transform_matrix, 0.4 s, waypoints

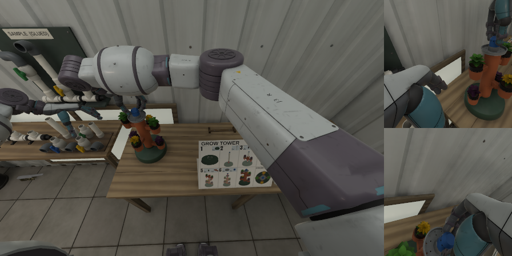R 631 266 370, 0 0 -100, 61 -79 0, 33, tips 16 29 153, 32 81 154, 6 84 154. L 613 540 282, -21 -37 -90, -87 50 0, 119, tips 22 14 152, 30 -130 154, 6 -130 154. Base. Camera 133 -3 786, 66 -2 -75, -4 -100 0
right matrix: 0.795 0.607 0.000 0.631 0.607 -0.795 -0.001 0.266 0.000 0.001 -1.000 0.370; gripper: 0.033; thumb: 0.016 0.029 0.153; index: 0.032 0.081 0.154; middle: 0.006 0.084 0.154
left matrix: -0.453 -0.866 -0.214 0.613 -0.780 0.501 -0.375 0.540 0.432 -0.002 -0.902 0.282; gripper: 0.119; thumb: 0.022 0.014 0.152; index: 0.030 -0.130 0.154; middle: 0.006 -0.130 0.154
base: 0.000 0.000 0.000

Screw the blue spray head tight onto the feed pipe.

right matrix: 0.795 0.606 -0.003 0.629 0.606 -0.795 0.000 0.262 -0.003 -0.002 -1.000 0.396; gripper: 0.055; thumb: 0.021 0.018 0.153; index: 0.031 0.096 0.154; middle: 0.006 0.096 0.155
